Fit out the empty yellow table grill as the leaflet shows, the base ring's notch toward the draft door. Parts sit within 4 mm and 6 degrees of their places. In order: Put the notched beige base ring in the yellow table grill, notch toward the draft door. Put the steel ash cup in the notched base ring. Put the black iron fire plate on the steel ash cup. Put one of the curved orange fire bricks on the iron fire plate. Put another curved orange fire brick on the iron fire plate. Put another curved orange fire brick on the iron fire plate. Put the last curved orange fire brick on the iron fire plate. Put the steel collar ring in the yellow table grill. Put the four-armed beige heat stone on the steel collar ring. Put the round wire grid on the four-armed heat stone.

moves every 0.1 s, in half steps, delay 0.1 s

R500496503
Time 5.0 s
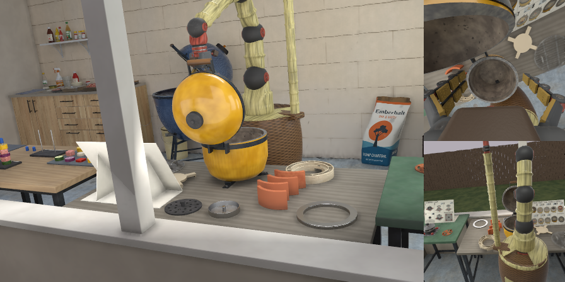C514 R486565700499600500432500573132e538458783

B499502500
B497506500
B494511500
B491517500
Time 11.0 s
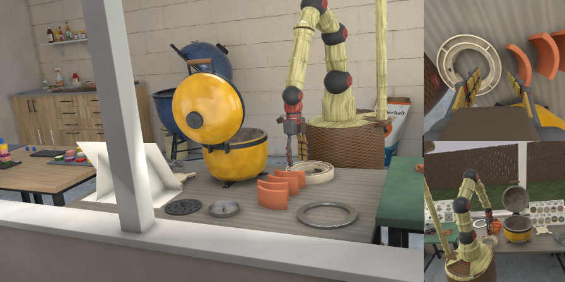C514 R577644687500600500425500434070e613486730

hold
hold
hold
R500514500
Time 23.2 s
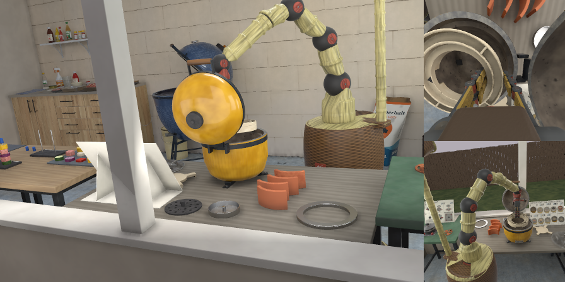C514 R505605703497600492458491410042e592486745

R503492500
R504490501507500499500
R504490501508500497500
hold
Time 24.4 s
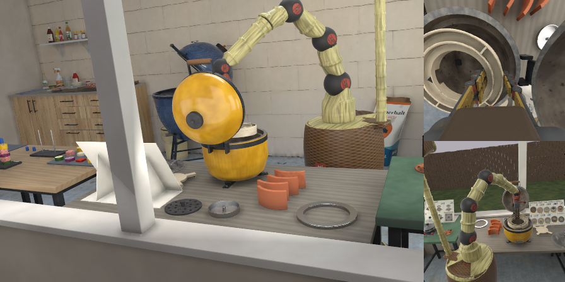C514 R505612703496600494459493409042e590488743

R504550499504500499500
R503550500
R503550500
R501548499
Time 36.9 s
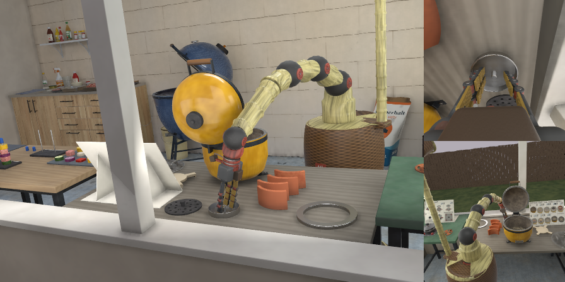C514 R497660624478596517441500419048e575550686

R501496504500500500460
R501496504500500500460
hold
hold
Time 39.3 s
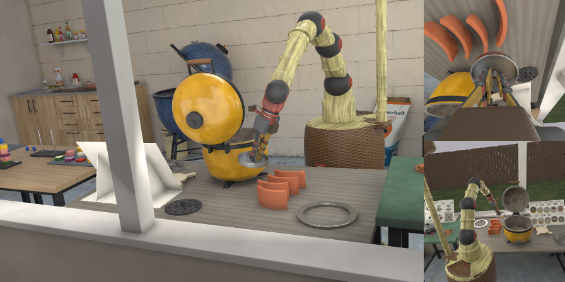C514 R532617647467589530431499427013e604501703

R518440600
R509444605500502494500
R496448606500502492500
R486456607497500492500
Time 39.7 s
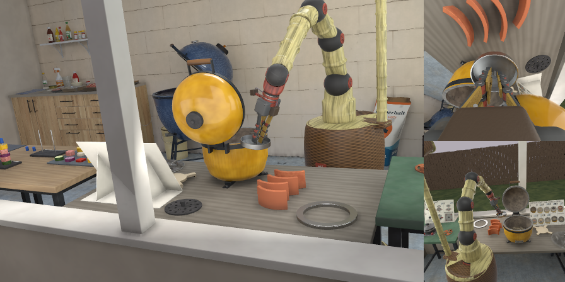C514 R535607665469590530430500429013e609491716

R476466609497498492500
R469474610497496492500
R462486609496496493500
R456502606493494493500
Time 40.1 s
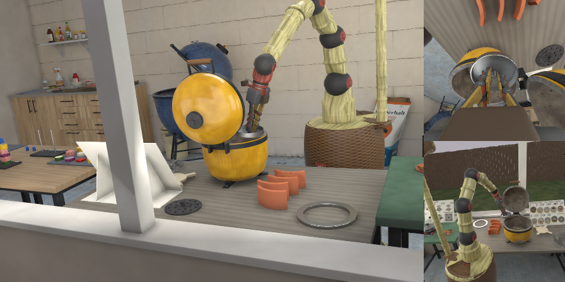C514 R528601690475593526432502427013e611482735

R455522599494492494500
R456542592494490494500
R460566579496490496500
R466582565496490499500
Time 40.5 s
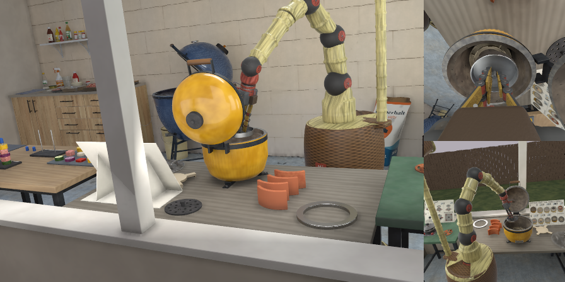C514 R519610709478596519437501422013e606482742

R475594551497490500500
R480598540499492501500
R489598525500494500500
R494588514
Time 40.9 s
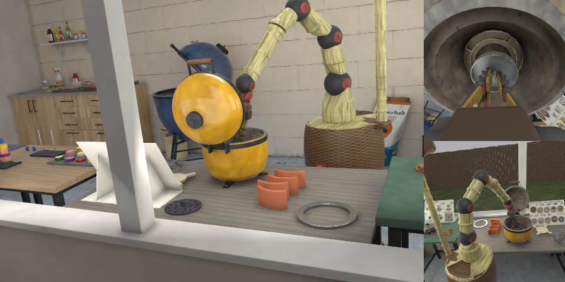C514 R514628717478596517441501419013e598487742

R500568506499498501500
R504546501
R504520499
hold
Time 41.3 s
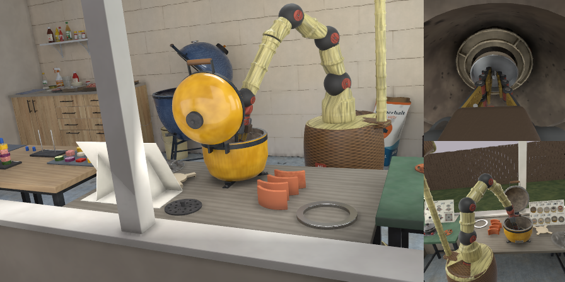C514 R514642719478596516442500418013e589495739

hold
hold
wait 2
R501498499
R503498497
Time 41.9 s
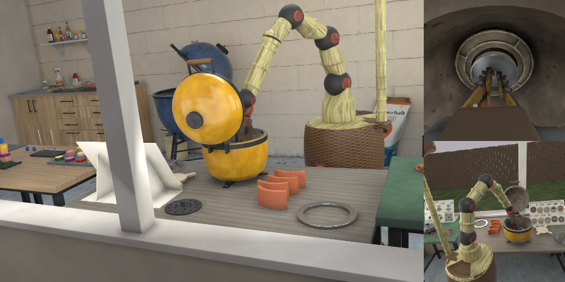C514 R514642718478596516442500418013e589495738

hold
hold
hold
R500498500
R500502500
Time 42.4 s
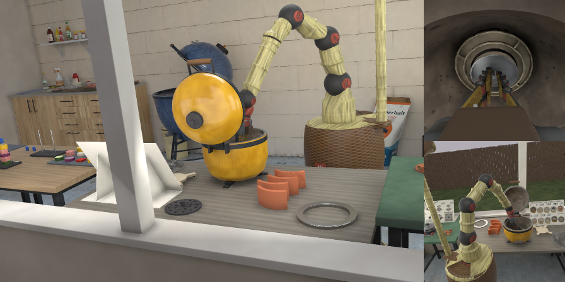C514 R514642718477596516442500418013e589495738

R500506500
R501506501
R501506501501500501500
R501506501
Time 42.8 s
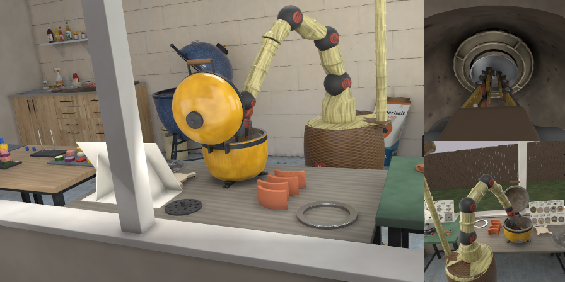C514 R514644718477596517442501418013e588496737

R501508501
R501508501
R501508501
R503506500
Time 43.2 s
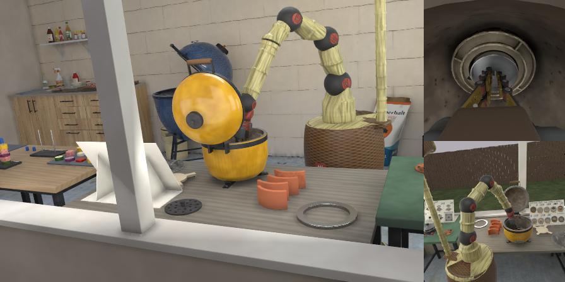C514 R513646718477596517442501418013e587498737

R503506500
R501506501
R501508501
R501508501
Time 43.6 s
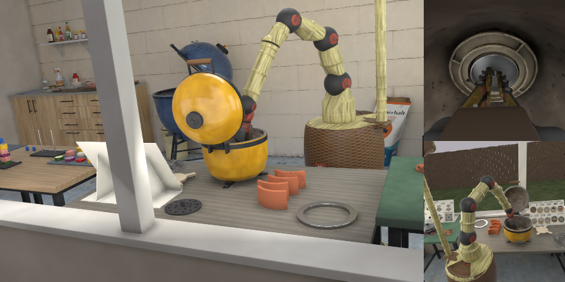C514 R514648718477596517442501418013e586499736

R503506500
R503506500
R501504501
R501496501
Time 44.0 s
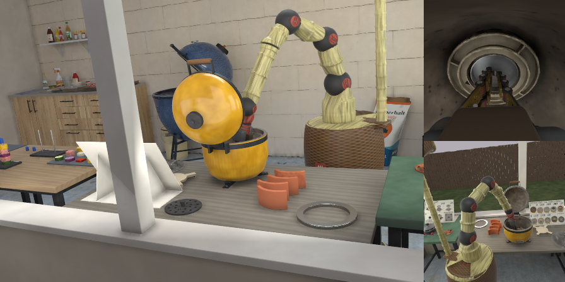C514 R514650718477596517442501418013e585500736

hold
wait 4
R501496501500500500513
hold
hold
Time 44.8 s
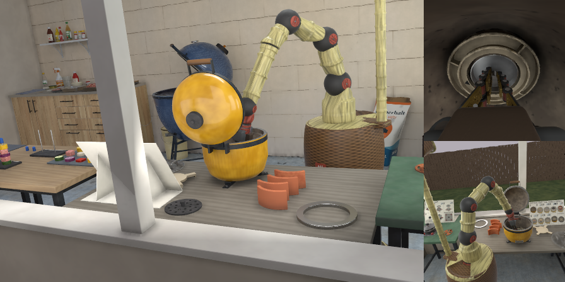C514 R514650718477596517442501418013e585500736

hold
hold
hold
hold
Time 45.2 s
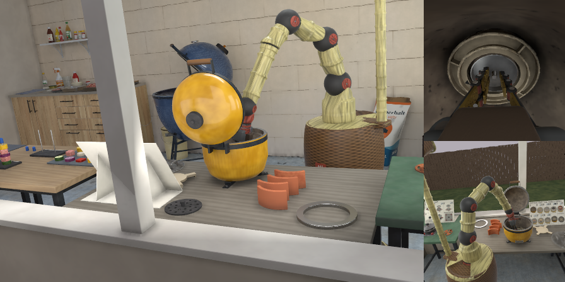C514 R514650718477596517442501418026e585500736

hold
R503482500
R503462500
R504432496
R508412492501498501500
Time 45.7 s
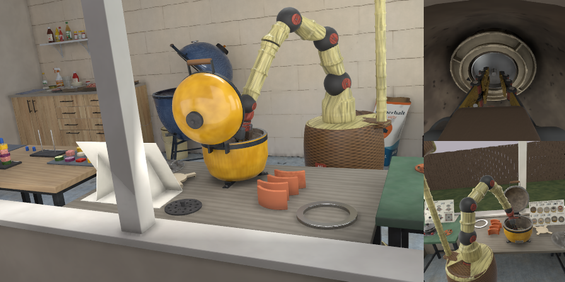C514 R514645718477596517442501418026e587498737

R514396477504494504500
R523392466506492506500
R528394452508490508500
R531400446510490510500
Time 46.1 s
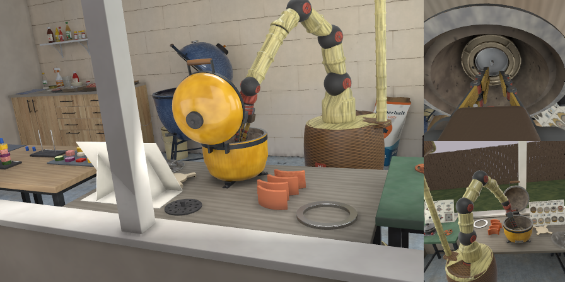C514 R518622711471594519447501415026e602486740

R534406438511490511500
R537412429511488511528
R540428418513486513500
R538446408514486514500
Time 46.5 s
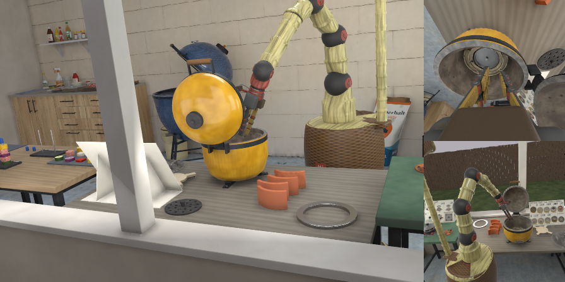C514 R525604696461589523454503411026e614481738

R534474398513488516500
R528498393513488516500
R516524394511490517500
R501540397510492518500
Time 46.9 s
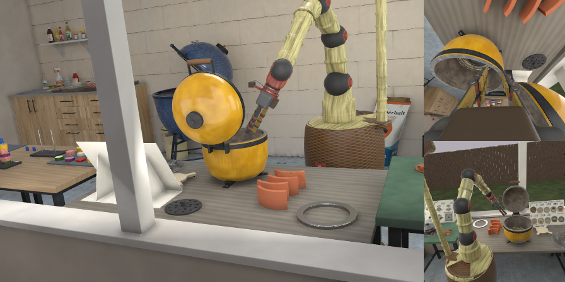C514 R531602677451582528460507408038e616483729

R483552404506494520500
R467556408503496520500
R452558418501498518500
R438560426501498518500
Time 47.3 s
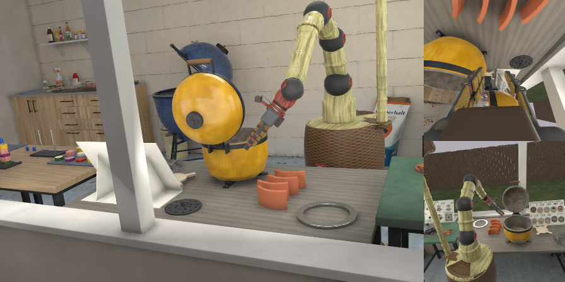C514 R525615654438573531462506408054e609500705

R426562438501498518500
R418560446501498518500
R411558456501498518500
R405558465501498518500
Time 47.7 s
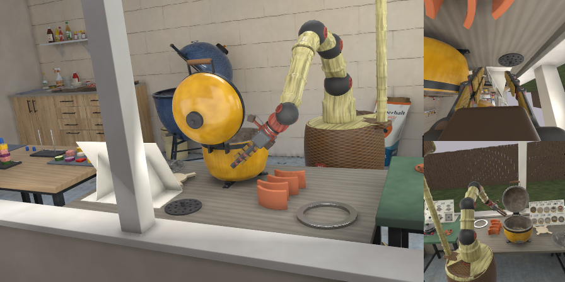C514 R509627641430564532461504408054e600519691

R402558473503498517500
R400556482503500517500
R398554489501500516500
R397554496500498514500
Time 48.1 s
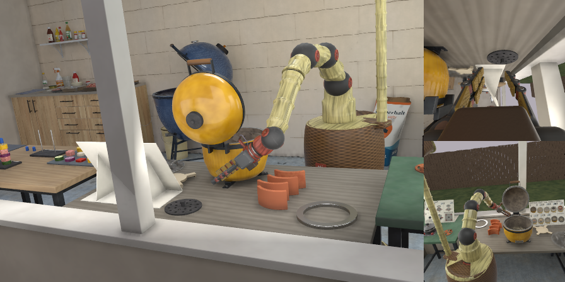C514 R488640636424555535460503409054e589540684

R404550506500496511500
R415544514499498510500
R435534517
R456522516
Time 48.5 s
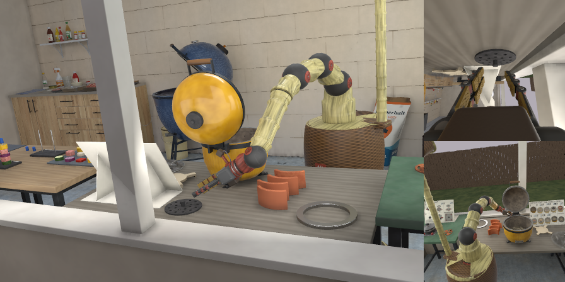C514 R471650637421550535459500409054e580557683

R477510511
hold
hold
hold
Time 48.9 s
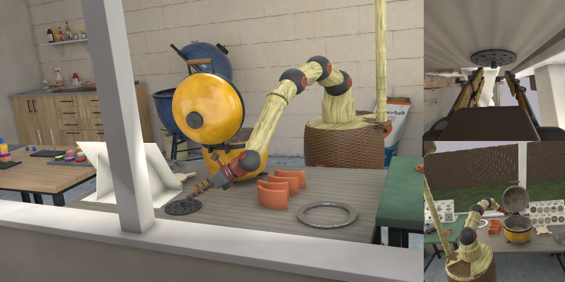C514 R468651638421550534460500408054e578559684

hold
hold
R500496506
R500496508
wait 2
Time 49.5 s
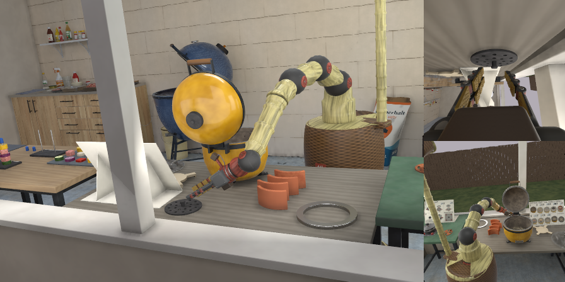C514 R468651639420550534460500408054e578558684

hold
R487504507
R472514511
R459524518
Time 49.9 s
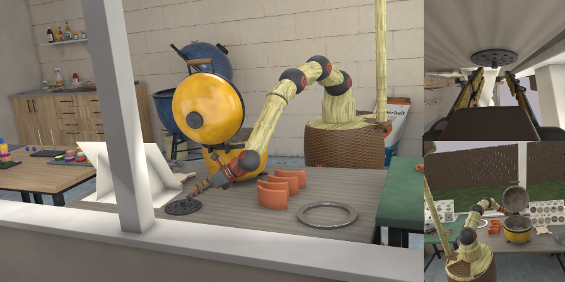C514 R467651639420550534460500408054e578559684

R456526521
R460522523
R467516518
R483506511
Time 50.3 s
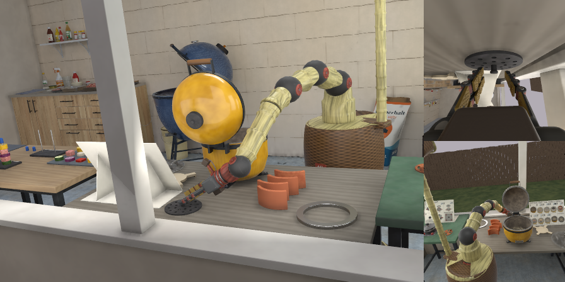C514 R457658643421550535460500408054e572568686

R494500506
hold
R503496503500498500460
R501498504500498500460
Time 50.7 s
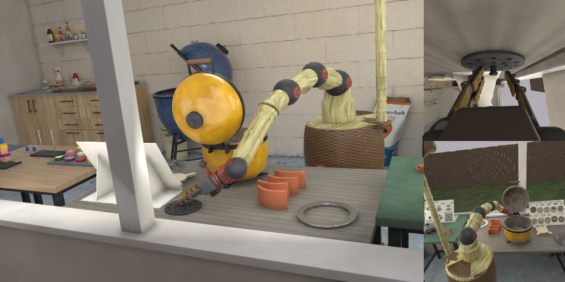C514 R456659643420550534460500408054e572569687

R501496504500500500460
hold
R500496503500500500460
R500496503500500500460
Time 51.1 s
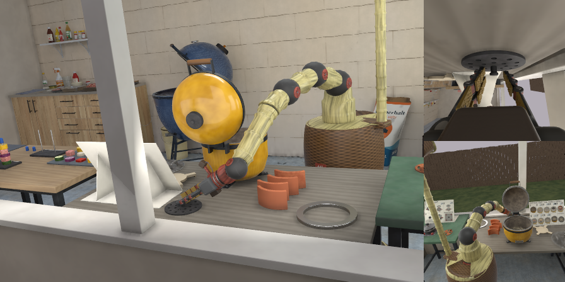C514 R456659643420550534461500408042e572569687

R501496504500500500466
hold
hold
hold
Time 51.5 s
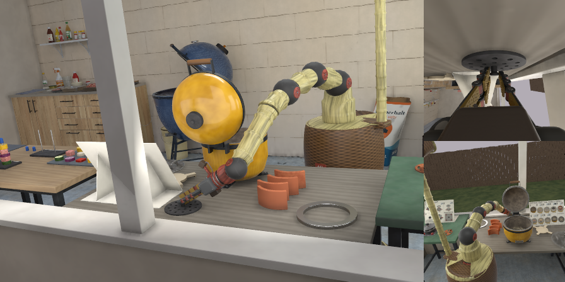C514 R456659643420550534461500408021e572569687

hold
hold
R510490499
R518484493
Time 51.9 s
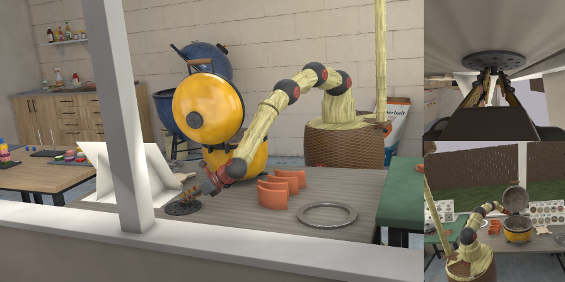C514 R456659643420550534461500408020e572568687

R531482486
R538480479
R545482475
R548486475
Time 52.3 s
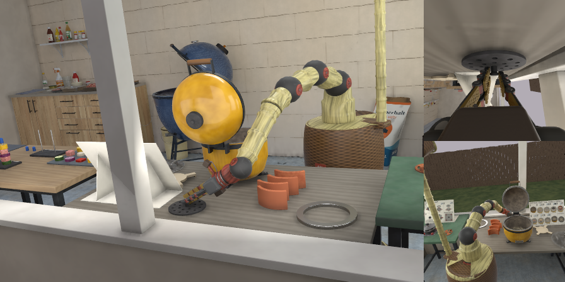C514 R462658640421550534461501408020e576565684

R547486476
R548490477
R547492476
R548492475
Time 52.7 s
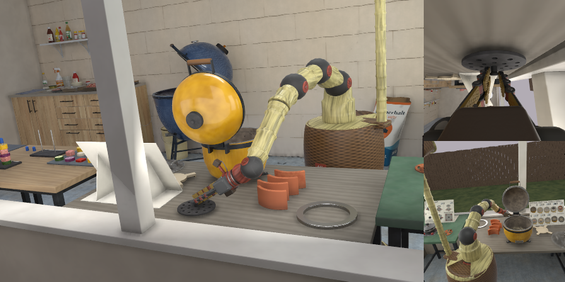C514 R472657634421550534461500408020e581563681

R548492475
R547492476
R548492477
R547492476
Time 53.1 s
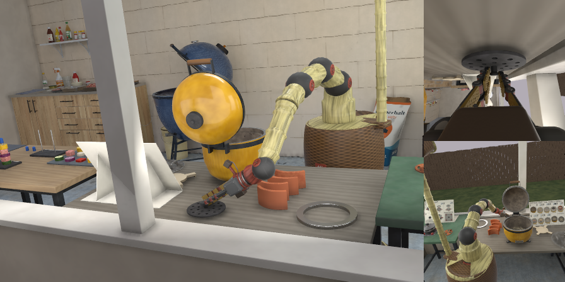C514 R482657628421550534461500408020e586562677

R548492475
R547492476
R547494476
R547494476
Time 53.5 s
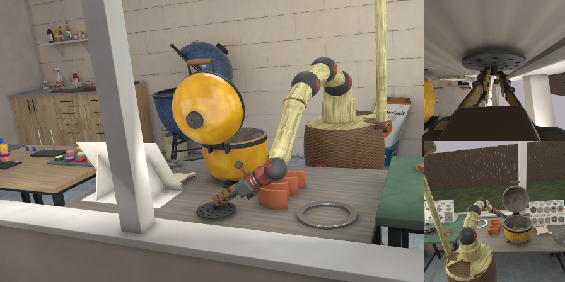C514 R492657622421550534461500408020e591561674

R547492476
R547492476
R547492476
R548494477
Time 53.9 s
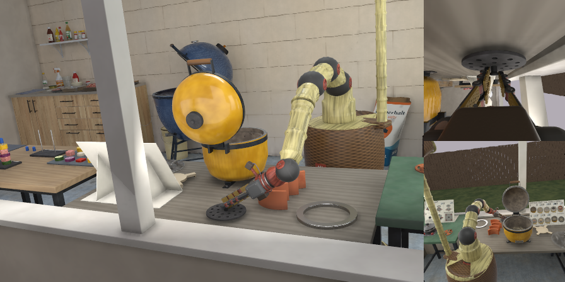C514 R501657617421550534461500408020e597562671

R547494476
R545498477
R534502483
R523506492500500503517
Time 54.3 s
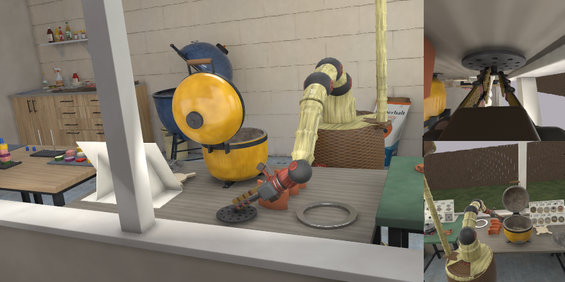C514 R511658611421550534461500408020e602564668

R510502499
hold
hold
R501500504
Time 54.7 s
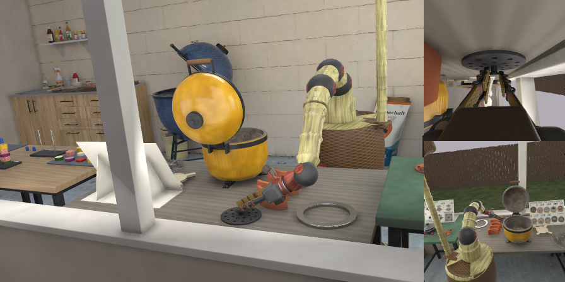C514 R513658610420549534461500408027e602565668

hold
hold
hold
hold
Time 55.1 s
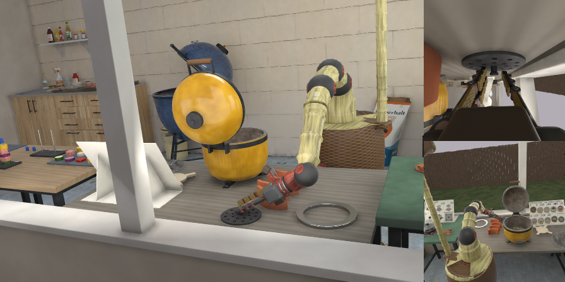C514 R513659610420549534461500408038e602565668

hold
R500494503497500492508
R500490503492500483500
R500486503487500476500
R500484506486502472500
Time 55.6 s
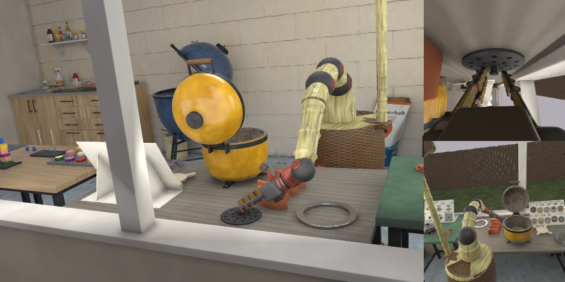C514 R513658610424556532461500408038e601562669

R499484504484502467500
R500484503484502465500
R499484504486500466500
R499484501484500467500
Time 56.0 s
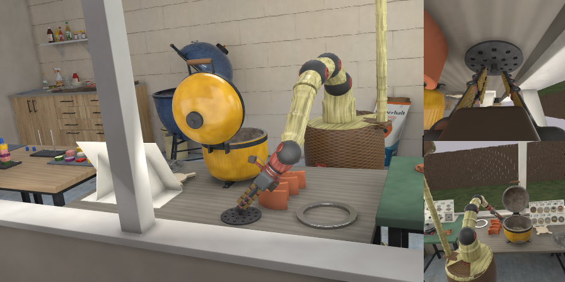C514 R512655610441577525460499408040e596549674

R499486504484502467500
R499486504484502465500
R497488506484502465500
R497490506486502466500
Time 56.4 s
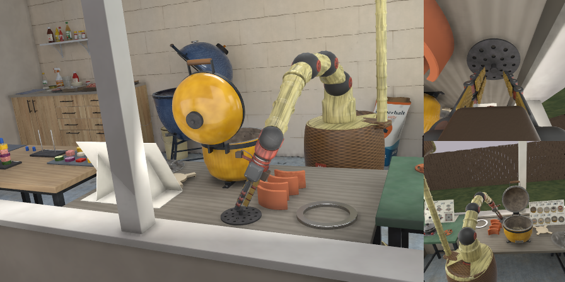C514 R512654611462591517459499409046e589543679

R499490504484502467500
R499492504483502466500
R497492506484500465500
R496494504486500466500
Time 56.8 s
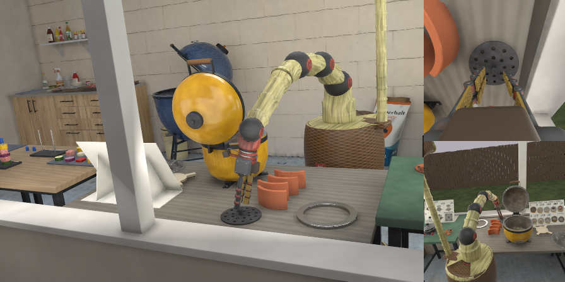C514 R511652611484598507458499409046e581543684

R499496504489500472500
R499498504490502479500
R501496504494500489500
hold
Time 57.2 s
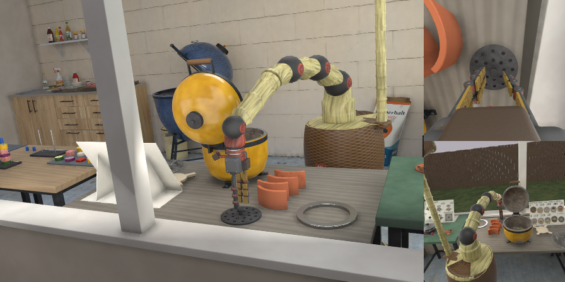C514 R510652611499600500457500410046e576546687

R503496503499500499500
hold
hold
R500510506
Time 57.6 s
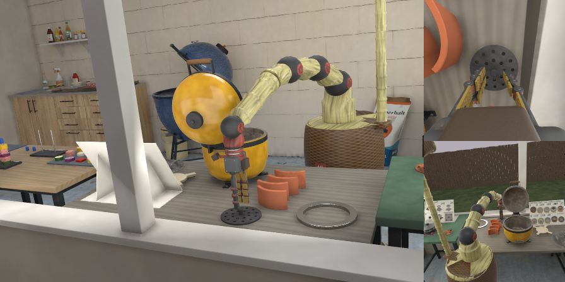C514 R511652611500600500457500410046e575546687

R501526507
R501536507
R500532503
R500518503
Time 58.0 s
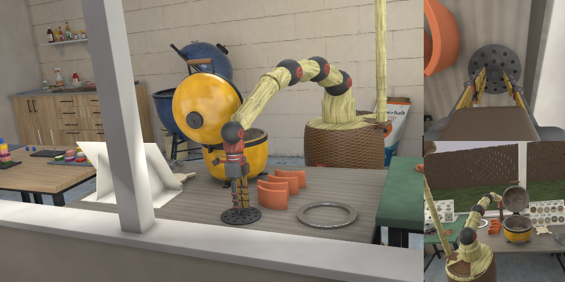C514 R511659611500600500457500410046e575550686

hold
hold
R503494503500500500460
R503496503500500500460
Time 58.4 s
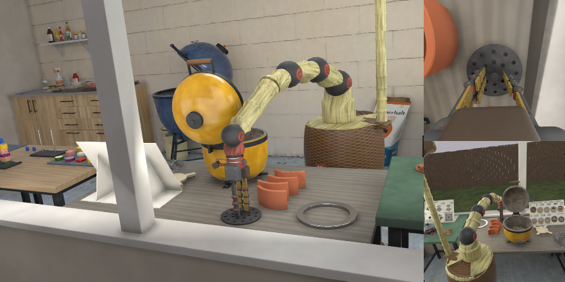C514 R511660611500600500457500410046e575551686

R500496503500500500460
R501498504
R501496504500500500460
hold
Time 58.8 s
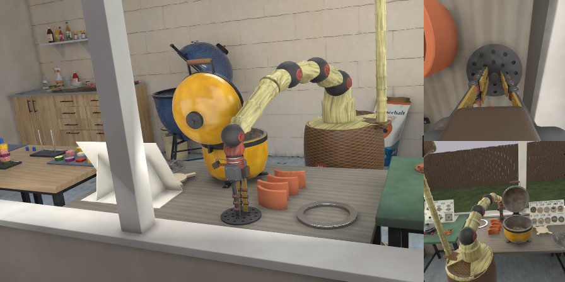C514 R511660611500600500457500410024e575551686

hold
hold
hold
hold
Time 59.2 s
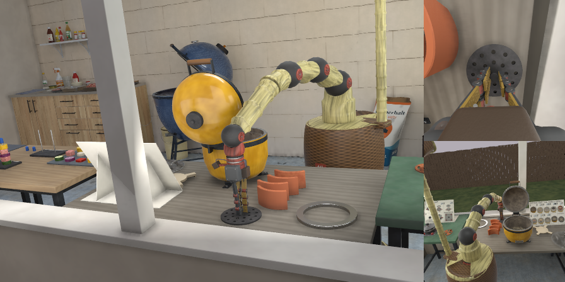C514 R511660611500600500457500410020e575551686

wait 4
R503494503
hold
R503492503
hold
hold
R500476503
